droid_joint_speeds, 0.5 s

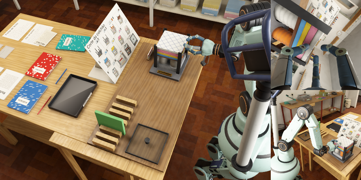R joints 48 21 140 -60 -79 15, 434 -188 217, 97 18 -15, 15 4 99, 36, tips 0 -30 147, 21 12 147, -21 12 146. Torso joints 276. Base. Camera -40 807 1257, 40 -44 -80, -79 -61 -6

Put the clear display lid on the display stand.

[0.08, 0.00, 0.04, -0.07, -0.04, -0.02, 0.76, 0.000, 0.009, 0.000, 0.000, 0.000, 0.000, 0.000, 0.000, 0.000, 0.000, 0.000, 0.000, 0.000]
